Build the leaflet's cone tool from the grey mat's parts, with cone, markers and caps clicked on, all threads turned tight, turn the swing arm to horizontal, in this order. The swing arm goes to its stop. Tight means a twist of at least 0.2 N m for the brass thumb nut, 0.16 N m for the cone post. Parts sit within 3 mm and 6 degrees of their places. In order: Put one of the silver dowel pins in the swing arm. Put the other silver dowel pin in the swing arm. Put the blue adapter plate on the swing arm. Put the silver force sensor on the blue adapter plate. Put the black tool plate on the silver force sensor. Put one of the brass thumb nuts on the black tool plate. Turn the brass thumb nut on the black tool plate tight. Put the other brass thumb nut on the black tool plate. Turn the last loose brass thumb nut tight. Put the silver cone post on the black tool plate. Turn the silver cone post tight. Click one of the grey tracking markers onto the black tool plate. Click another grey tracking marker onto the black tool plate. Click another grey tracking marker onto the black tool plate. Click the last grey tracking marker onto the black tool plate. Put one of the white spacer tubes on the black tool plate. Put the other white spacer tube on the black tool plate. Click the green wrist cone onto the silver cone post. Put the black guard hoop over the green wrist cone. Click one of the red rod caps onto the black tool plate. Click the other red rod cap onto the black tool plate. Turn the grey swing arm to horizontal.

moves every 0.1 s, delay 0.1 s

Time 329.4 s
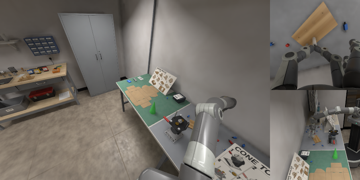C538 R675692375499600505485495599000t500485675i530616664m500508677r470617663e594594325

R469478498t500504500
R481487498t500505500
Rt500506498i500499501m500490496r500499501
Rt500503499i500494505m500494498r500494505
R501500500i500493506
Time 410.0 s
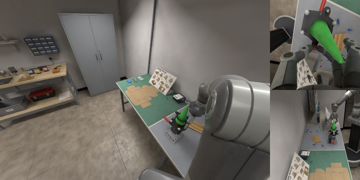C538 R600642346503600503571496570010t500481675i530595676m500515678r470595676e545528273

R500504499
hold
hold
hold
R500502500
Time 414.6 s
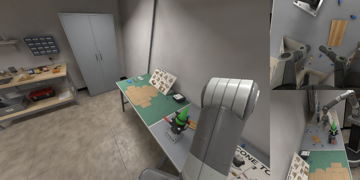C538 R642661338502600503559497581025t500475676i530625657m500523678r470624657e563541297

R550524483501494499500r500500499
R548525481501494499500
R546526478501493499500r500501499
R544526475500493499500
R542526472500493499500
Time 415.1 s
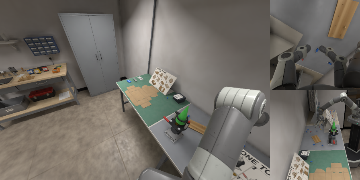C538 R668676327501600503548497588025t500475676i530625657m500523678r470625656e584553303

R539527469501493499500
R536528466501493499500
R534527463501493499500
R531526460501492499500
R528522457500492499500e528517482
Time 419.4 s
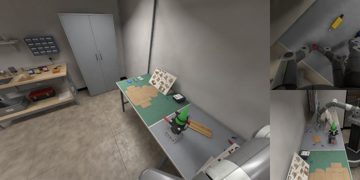C538 R703717282501600504520496598010t500482675i530605671m500515678r470606671e626585283

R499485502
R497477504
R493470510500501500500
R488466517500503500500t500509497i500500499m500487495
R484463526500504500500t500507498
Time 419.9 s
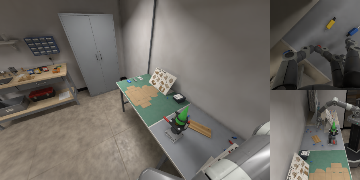C538 R701708285501600504521496598000t500487673i530599675m500506674r470600675e622578284

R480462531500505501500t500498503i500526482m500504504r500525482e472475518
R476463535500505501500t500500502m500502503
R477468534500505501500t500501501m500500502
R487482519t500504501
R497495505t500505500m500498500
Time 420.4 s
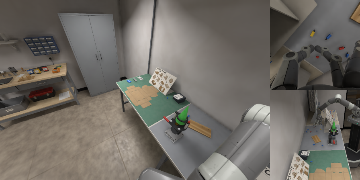C538 R690688301502600505530495595000t500486676i530623659m500509678r470622659e607563292

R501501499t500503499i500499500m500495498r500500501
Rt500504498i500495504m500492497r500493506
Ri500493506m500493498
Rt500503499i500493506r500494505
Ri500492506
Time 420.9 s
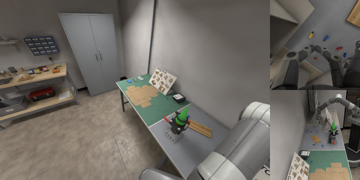C538 R689686303501600504530495595000t500488676i530621660m500508678r470618663e606563292

Rr500502498
Ri500496503m500495498r500504497
R497493503500499500500t500500498i500501500m500498498r500505496
R494485508500498500500t500493499i500506495m500507499r500505496
R487478515500496500500t500487500i500510492m500515500r500505496
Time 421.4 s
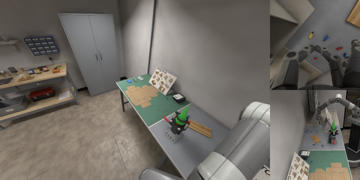C538 R688686303501600505529495595000t500488676i530613666m500507678r470615665e605562292

R481476521500494500500t500487500i500505495m500516500r500505496
R477472526500493500500i500506495
R475467530500492500500i500505496r500505495
R473464532499491500500t500499500i500508493m500502500r500505496
R472463532499491501500i500505496
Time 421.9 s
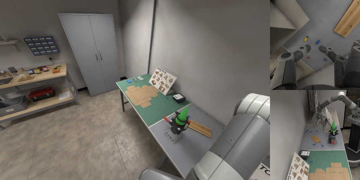C538 R678671316501600505518495598026t500474676i530620662m500523678r470621661e594552293

R472463532500491501500
R473462531500491501500r500504496
R473462531500491501500
R473462532500492500500
R474463530499492500500r500504496
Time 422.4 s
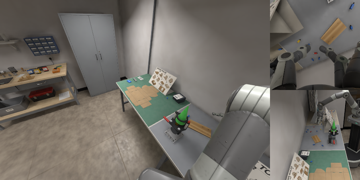C538 R663650333500600505501495600026t500474676i530624657m500524678r470622659e580543291

R476464527499492501500e484494501
R480468523500494501500
R484474519500495501500
R488483514500496501500
R491493511500497500500
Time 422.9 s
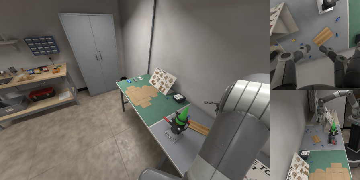C538 R651632347500600505488495599026t500474676i530624657m500524678r470622660e572539290

R495499507500498500500
hold
hold
hold
B500500495
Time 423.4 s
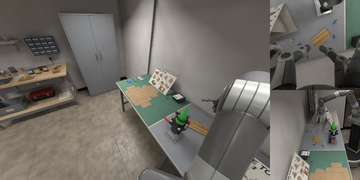C538 R649630350500600505485495599026t500474676i530624657m500524678r470622660e571539290

B500500483
B500500468
R502500498 B500500455
B500500444
B500500436
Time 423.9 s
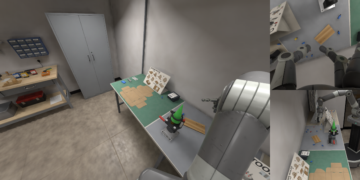C538 R649630350500600504485496599026t500474676i530624657m500524678r470622660e571539290

B500500431
R501500499 B500500430
B500500431
B500500436
B500500444
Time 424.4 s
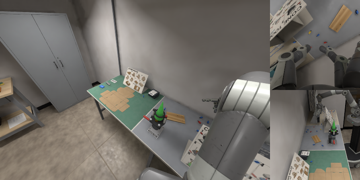C538 R649630350499600505485495599026t500474676i530624657m500524678r470622660e571539290

R499500501 B500500455
B500500469
B500500483
R498499501
hold
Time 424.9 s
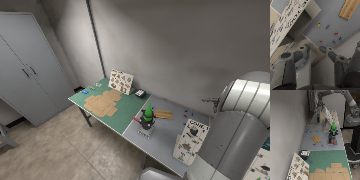C538 R649630350499600505485495599026t500474676i530624657m500524678r470622660e571539290

hold
hold
hold
Rt500496502m500503502
Rt500482506m500519506
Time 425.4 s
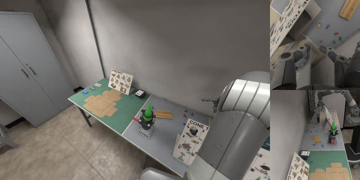C538 R649630350500600505485495599026t500474676i530624657m500524678r470622660e571539290

Rt500456506m500543505
Rt500440500m500555500
Rt500449495m500548495r500503497
Rt500467493m500529494
hold
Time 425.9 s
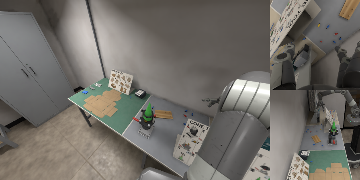C538 R649630350500600505485495599143t500417680i530624657m500583681r470621660e571539290

hold
Rt500498499r500503497
R500499500500499500500t500508499m500492499r500504496
R500497500500498500500t500512500m500489500r500504496
R500499501500495500500t500510499m500489500
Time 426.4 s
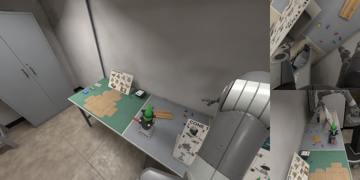C538 R649629350499600505484495599150t500412677i530624657m500585679r470620661e571539290

R500504503500493500500t500508499m500489500
R500510505499491500500t500507499m500489499
R500515506499489500500t500507499m500489499
R500518507499487500500t500507500m500489500
R501520509500486500500t500507500m500488500
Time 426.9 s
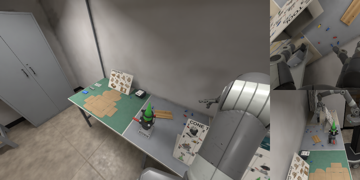C538 R649634352499600503467496594119t500425676i530624657m500567678r470620661e573540292

R501521511500486500500t500508500m500487500
R502522511500487499500t500508500m500488500
R503523512500487499500t500509500m500488499
R504523513500487499500t500509500m500488494
R505524513500488500500t500509500m500488489
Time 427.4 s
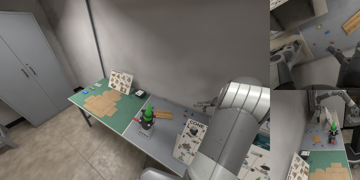C538 R650646359498600502443497582091t500435676i530624657m500549677r470620661e578546297

R506525513500488500500t500510500m500487484
R506526513500489499500t500510500m500489488
R506526514500489499500t500510500m500489493
R507526514500489499500t500511494m500490498
R508526512500490499500t500512489m500494499
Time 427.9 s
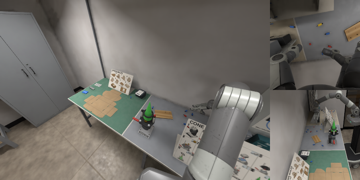C538 R653660366498600501426498568058t500448676i530624657m500530661r470620661e584555304

R508527512500491499500t500512485m500496500
R510527512500491499500t500513486
R511528512501492500500t500510491m500499500
R512528510501492500500t500507496
R513527508501492499500t500505499
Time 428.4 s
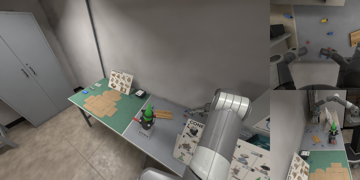C538 R659676373499600500416499554034t500468658i530624657m500525660r470620661e592567310

R515527507500493499500t500505501e511525510
R516528506500494499500r500503497
R516529505501494499500
R517528503501494499500t500501500r500503497
R516528503501495500500r500503497
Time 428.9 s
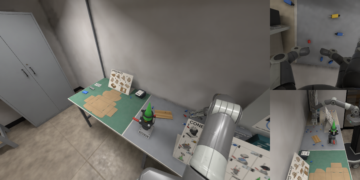C538 R667692376500600500409500542029t500473658i530624657m500525660r470618662e599582315

R515529503501496500500r500503497
R513529502500496499500r500503497
R511527500500497499500
R507524500501498499500r500505496
R505520500r500506495
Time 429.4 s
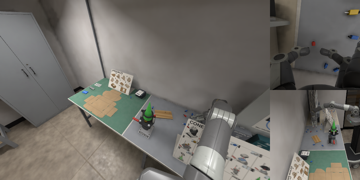C538 R674706377499600499407500536028t500473658i530624657m500525660r470616665e607598316

R503516501
R501510500r500505496
R500504500r500505496
R500500500r500505496
Rr500503497
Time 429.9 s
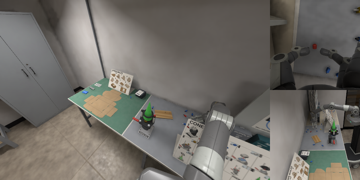C538 R675713377500600500406500535028t500473658i530624657m500525660r470622659e608604317

hold
R500503500500499500500
R501509501500497500500
R501515502
R501517501500499500500
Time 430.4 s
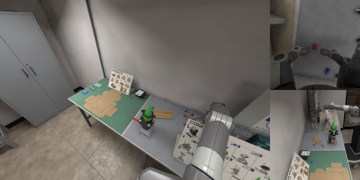C538 R676716377500600500405500533028t500473658i530624657m500525660r470624657e609606317

R500514500
R500511500
R500506500
R500503500
hold
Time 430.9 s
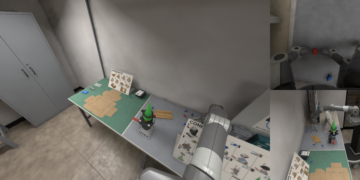C538 R676722377500600500405500532028t500473658i530624657m500525660r470624657e609611317

hold
Rt500505500m500495500
hold
Rm500495500
Rt500503500m500495500
Rt500503500m500495500
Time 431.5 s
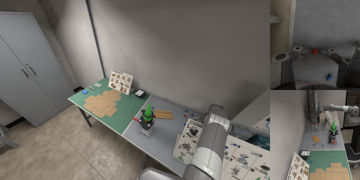C538 R676722378500600500405500532020t500477658i530624657m500520660r470624657e610611317

Rt500503500m500495500
Rt500504500m500495500
Rt500504500m500495500
Rt500501498m500497498
Rt500502497i500496503m500494496r500495505
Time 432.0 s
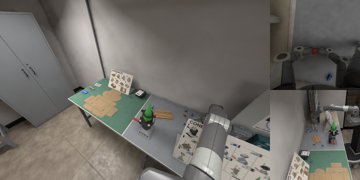C538 R676722378500600500405500532011t500481659i530624657m500515661r470624657e610611317

Rt500504496i500493506m500491494r500493506
Ri500493506r500493506
Rt500506498i500492506m500491496r500492506
Ri500492506r500492506
Ri500492506r500492506
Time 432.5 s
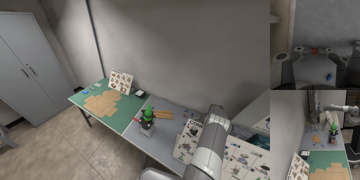C538 R676722378500600500405500532010t500481657i530618663m500514659r470618663e610611317

Ri500492505r500492505
Ri500492505m500491495r500492505
R501501499i500492505r500492505
R501500499i500492505r500492505
R501499499
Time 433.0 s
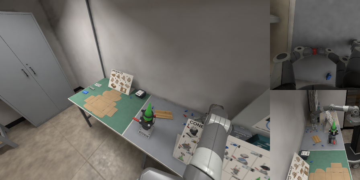C538 R676722378499600501405499532009t500481658i530611667m500514660r470611668e610611317

R501498499i500492505r500492505
R501496500i500492505r500492505
R501495500i500492505r500492505
R500493500
R500491500
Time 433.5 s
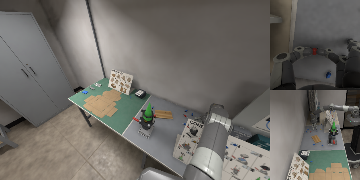C538 R676720377500600500405499532009t500481658i530602673m500514660r470602673e610609317

R499486501
R497478502499499500500
R492469503498498499500
R486464504497496499500
R479460506495495499500
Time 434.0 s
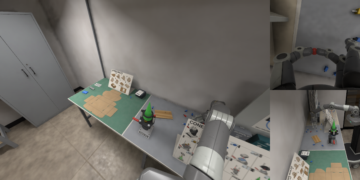C538 R674710378501600499405501531009t500481658i530599675m500514660r470599675e607601317

R472458507493493498500
R466457507491492497500e468471512
R463458506491492497500e465473512
R461461506490492497500
R460462505490492497500
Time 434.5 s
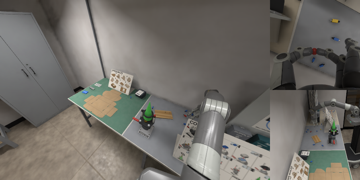C538 R659686382506599488402508517009t500481658i530599675m500514660r470599675e592583321

R458463506490492496500
R456465505489492496500
R455467506489492495500
R455467508490492494500
R455468508490493494500
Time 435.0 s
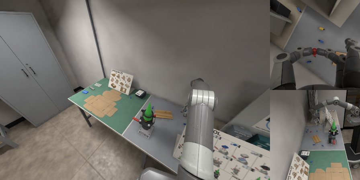C538 R638668384516595474401517501009t500481658i530599675m500514660r470599675e573571324

R454469509490493494500
R453470511491494492500
R452472512492494491500
R451473513494494491500
R452474513495494491500
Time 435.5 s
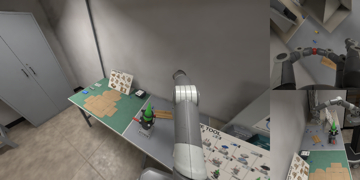C538 R611649390534586462406530482009t500481658i530599675m500514660r470599675e553567326

R452475514496494490500
R451476514497494490500
R450477514499493490500
R450477514500493489500
R451478513501492489500
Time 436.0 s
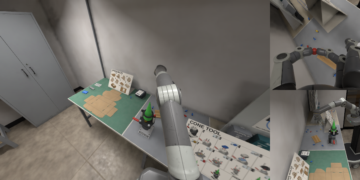C538 R585635398554576464416545469009t500481658i530599675m500514660r470599675e534567326

R451479512502491490500
R450479510502491491500
R449478507503491491500
R450480504503490491500
R450480501502489491500
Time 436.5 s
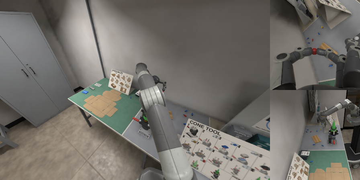C538 R557622404572566478432561459009t500481658i530599675m500514660r470599675e515567322

R450481496500489491500
R450482490499488492500
R451485484497487492500
R455488478495487491500
R461495475491487489500
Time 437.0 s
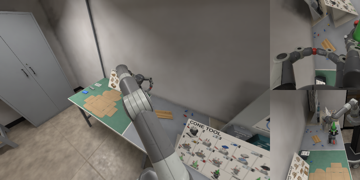C538 R530612401584553496454570445009t500481658i530599675m500514660r470599675e499563310

R469503474487486488500
R477510475485485487500
R485515477484486485500e481498477
R492519479483487484500e482502481
R495522482482487484500
